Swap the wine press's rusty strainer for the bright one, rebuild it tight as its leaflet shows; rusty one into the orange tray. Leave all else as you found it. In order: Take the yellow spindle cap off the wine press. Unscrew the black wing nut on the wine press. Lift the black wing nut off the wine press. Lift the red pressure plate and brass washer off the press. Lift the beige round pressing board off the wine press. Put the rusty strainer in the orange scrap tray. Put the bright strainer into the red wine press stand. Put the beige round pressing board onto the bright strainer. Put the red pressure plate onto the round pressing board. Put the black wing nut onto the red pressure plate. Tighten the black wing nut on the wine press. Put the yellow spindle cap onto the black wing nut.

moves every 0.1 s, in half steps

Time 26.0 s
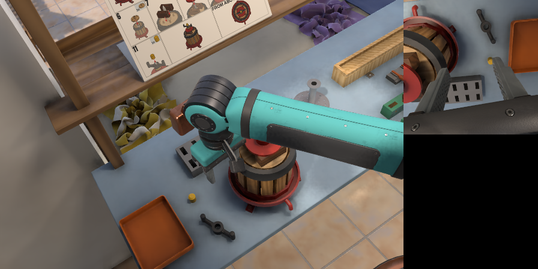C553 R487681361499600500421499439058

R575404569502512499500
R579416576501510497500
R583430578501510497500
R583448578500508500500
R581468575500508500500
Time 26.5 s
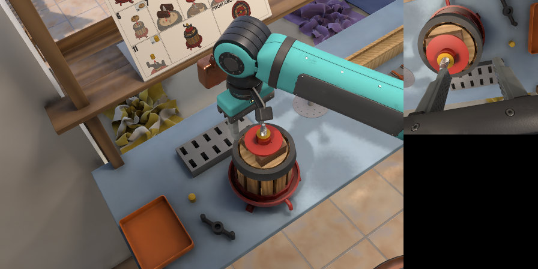C553 R504666377499600500417499445058

R567508562500506500500
R549548546502506499500
R529584525502504499500
R516600512502504499500
R508598502
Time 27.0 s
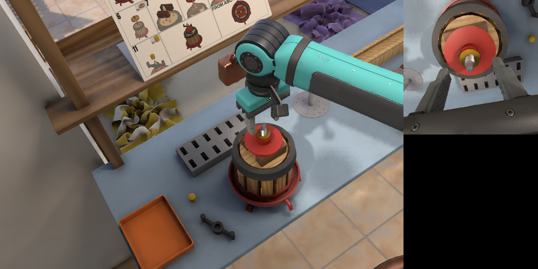C553 R512676385500600500415500448058

R504586500
R504562498
R502540499
R502520499
hold
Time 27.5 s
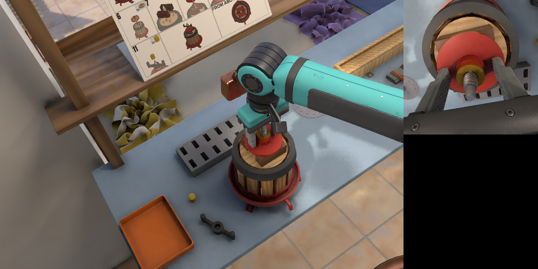C553 R512690386500600500414500448058

hold
R504496498500500500460
R504496498500500500460
R502498499500500500460
R502498499500500500462
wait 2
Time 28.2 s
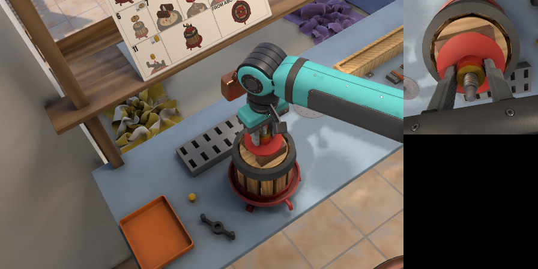C553 R512690385500600500414500448038

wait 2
R502484499
R502466499
R502436499
R504408498
R504386500
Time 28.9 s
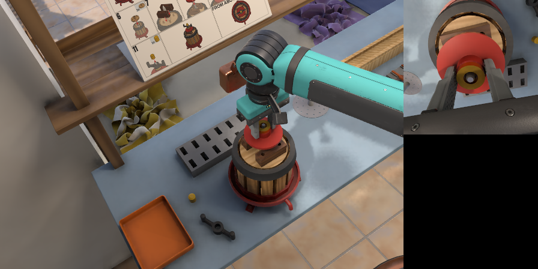C553 R512680386500600500414500448038

R507378505
R516388517
R527412533
R543458559
R556504579
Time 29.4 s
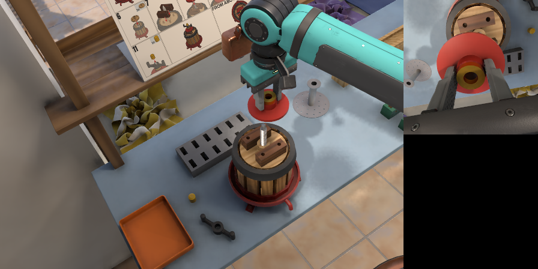C553 R516663392500600500414500448038

R564546591
R565570588
R561586581
R556596575
R550606569
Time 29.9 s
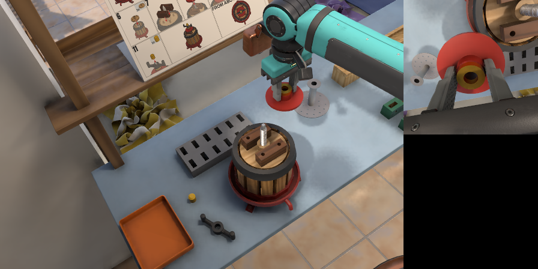C553 R528680411500600499414500448038

R546612561
R543618554
R538620550
R534624543
R529626537
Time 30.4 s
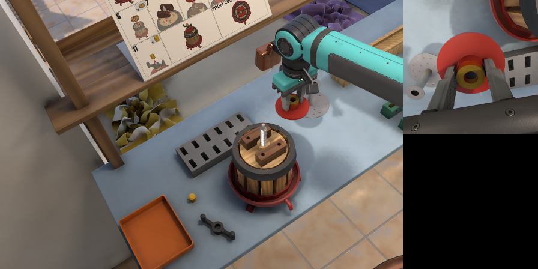C553 R535703421500600500414500448038

R525630530
R519630524
R515626515
R509616509
R506594503
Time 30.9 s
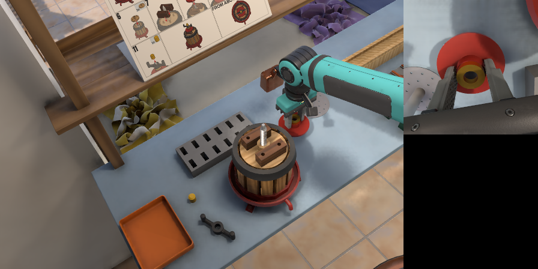C553 R539734427500600500414500448038

R503572501
R504544498
R501522497
hold
R502502499501500502520
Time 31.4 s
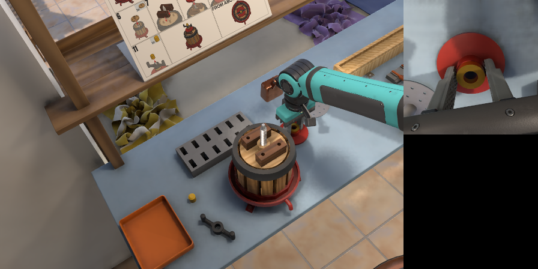C553 R539743427500600500414500448038

R502498499
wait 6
R502498499
hold
hold
R502484499
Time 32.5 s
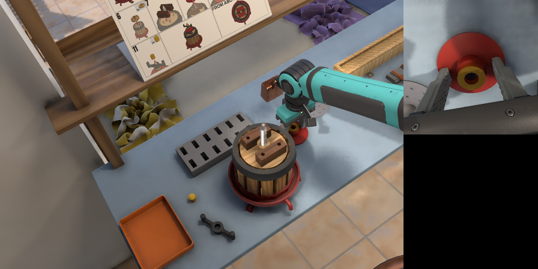C553 R539743427500600500414500448058

R502466499
R501430497
R501402497500500500492
R500376496
R499364494
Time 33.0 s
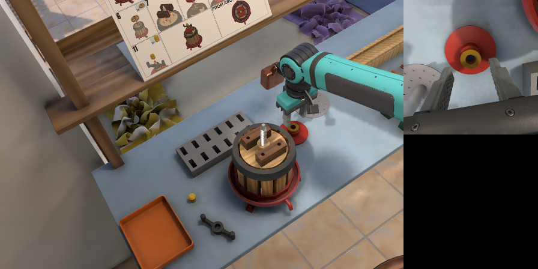C553 R539726426500600500414500448050

R494358489
R492356486
R489356479
R483360473
R478364462
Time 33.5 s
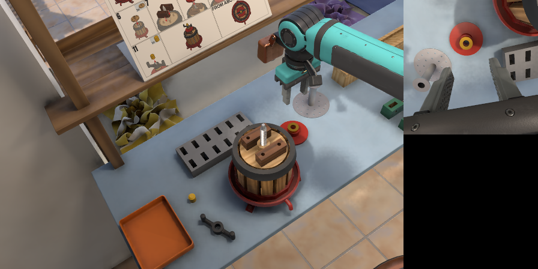C553 R537698423500600500414500448050

R471368454
R463376443
R453386430
R445404414
R437420402
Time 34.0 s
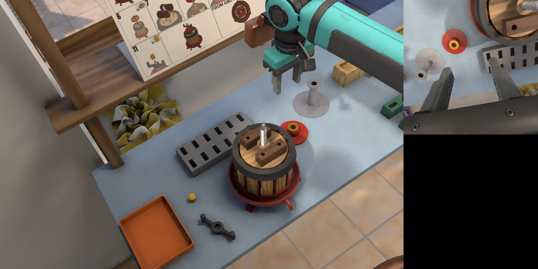C553 R527671409500600500414500448050

R432440393
R428460391
R435486399
R445512414
R465552442
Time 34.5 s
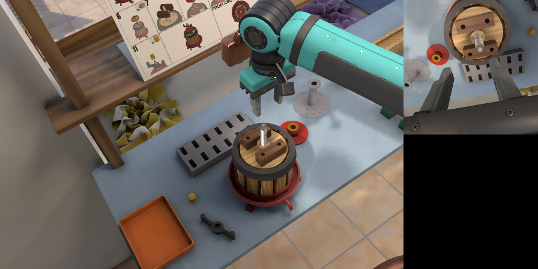C553 R514666390500600501414500448050

R480588467
R493610488
R500614496
R503604496
R504592498
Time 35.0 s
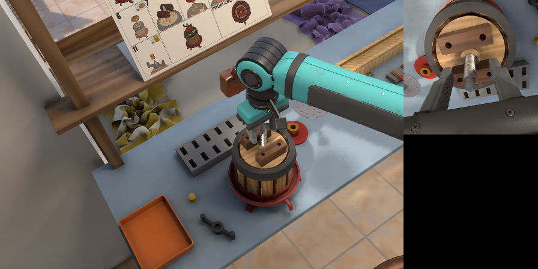C553 R512687386500600500414500448050

R504568498
R502546499
R502522499
hold
hold
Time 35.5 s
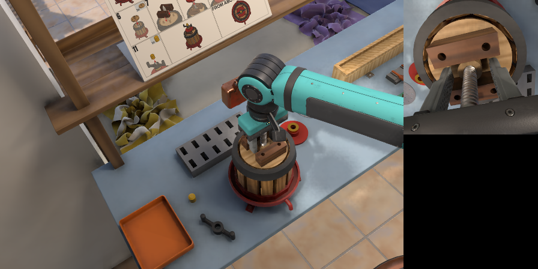C553 R511697386500600500414500448050

R504498498500500500460
R504498498500500500460
R504498498500500500464
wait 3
R502484499
R502466499
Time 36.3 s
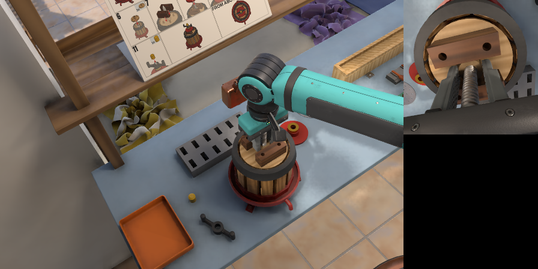C553 R512697385500600500414500448031

R502434499
R504406498
R504388498
R504380498
R504380500500502500500
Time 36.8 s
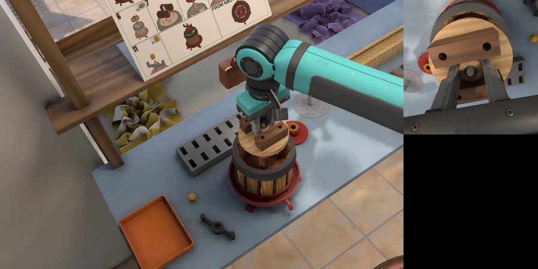C553 R512677385500600500414500448031

R507380501500504500500
R518386504500508500500
R534402509500514500500
R564446518500518500500
R590492525500522500500
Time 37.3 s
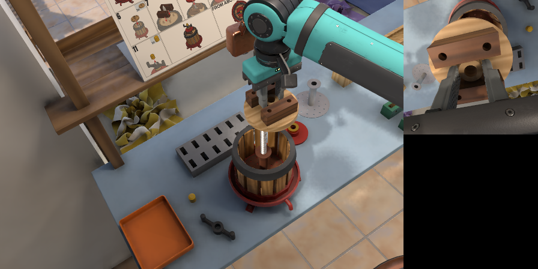C553 R516658387500600500411500454031

R608538529500526500500
R611564529500530500500
R604586529502532499500
R594600527502534499500
R585608523502534499500
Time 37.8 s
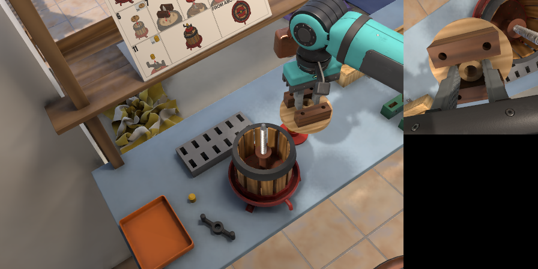C553 R539674394500600500403500477031

R577614520500536500500
R571620519500536500500
R563624516500536500500
R556626516502534499500
R548628513502532499500
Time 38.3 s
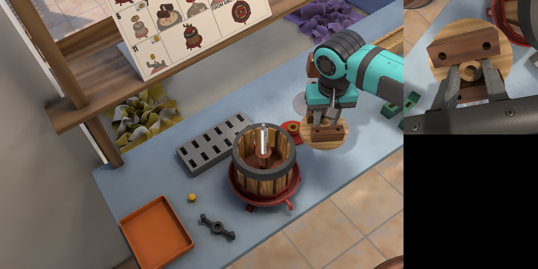C553 R553701399499600500400499503031

R540632511502530499500
R533632507500528500500
R524628503500524500500
R516618500500520500500
R509598500
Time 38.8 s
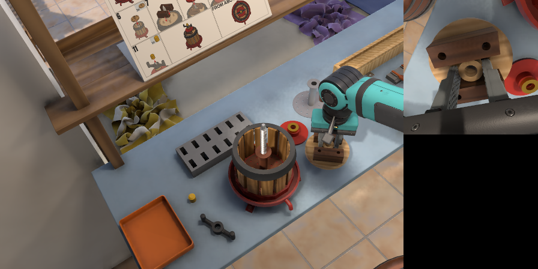C553 R559729400500600500402500522031

R504574500502506499500
R502546499
R502524499
R501510497
R502502499500500500519
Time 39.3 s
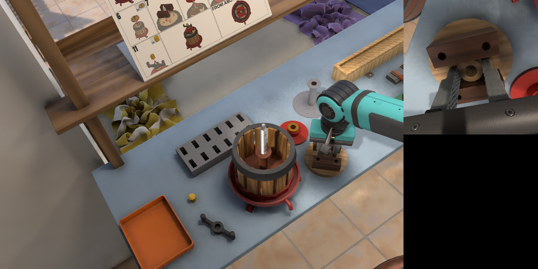C553 R559738400500600500403500523031

hold
hold
hold
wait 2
R501486497
R501468497
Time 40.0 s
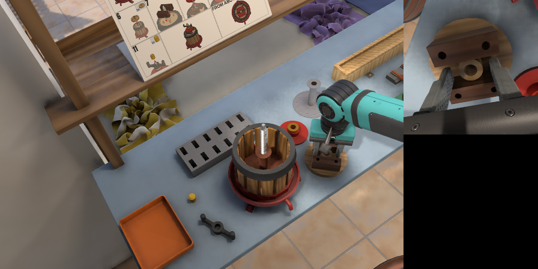C553 R559737400500600500403500524050

R498436496496504502500
R495410496495506503510
R488386495492510506500
R480374492489510508500
R471368488487512509500
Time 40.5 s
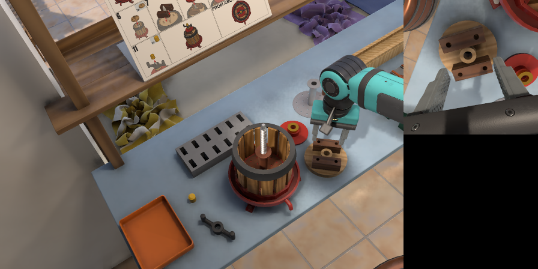C553 R557716399496600495404498529060

R463368486484514508500
R452370482482516509500
R447374481481516510500
R440378480481516510500
R432380479481516510500
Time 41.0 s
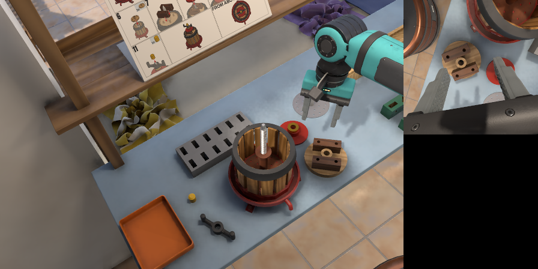C553 R546690396488598484409496540060

R423384475480516509500
R415390473478516510500
R407400470478516510500
R400412469480516509500
R397432469481514508500
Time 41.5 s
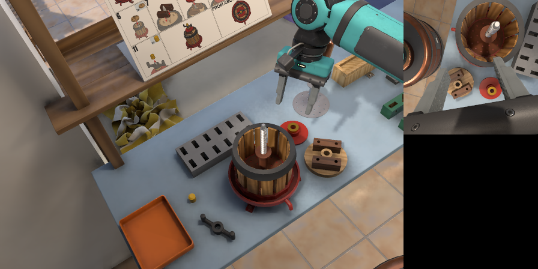C553 R527668390480594472414497551060

R398456470483512507500
R416502474485510506500
R437546479487508505500
R464584487490506503500
R483602493493506504500
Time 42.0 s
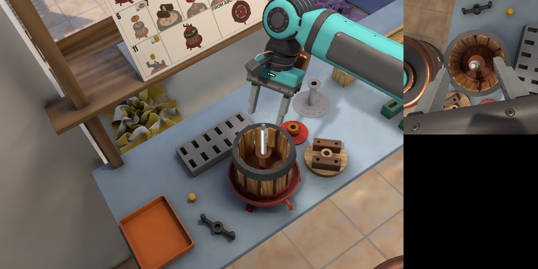C553 R512673386476590465418500557060

R496608497
R501608497
R504606498
R502606499
R502598499
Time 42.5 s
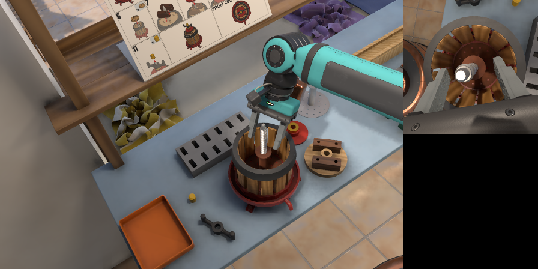C553 R512697386474590464418500558060

R502584499
R504562498
R504540498
R504520498
hold
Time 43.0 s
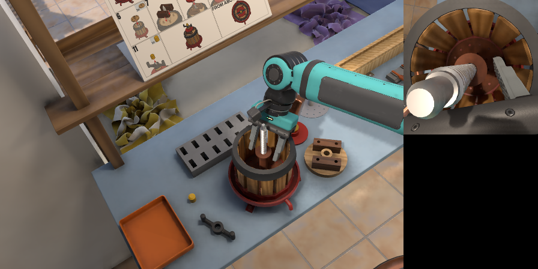C553 R512708385474590464419500558060

hold
R502498499500500500460
R502498499500500500460
R502498499500500500460
R503496501500500500460
hold
